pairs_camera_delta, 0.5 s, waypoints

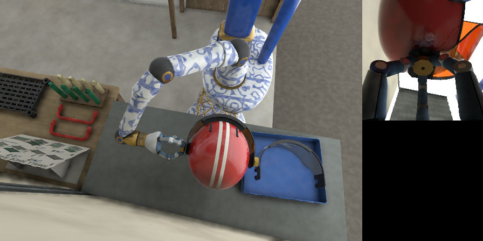R 2 109 824, 98 17 -13, 17 -98 -2, 27, tips 0 -22 145, 19 11 145, -18 10 145. Base. Camera 1012, -4 -37 -93

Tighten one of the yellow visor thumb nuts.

position x=-2 y=+0 z=+2 rotation rx=-6.8 ry=-1.3 rz=+0.7 grip=+2 thumb thumb_x=+0 thumb_y=-1 thumb_z=+0 index index_x=+1 index_y=+1 index_z=+0 middle middle_x=-1 middle_y=+1 middle_z=+1 | base forward=+0 left=+0 turn_left=+0.0
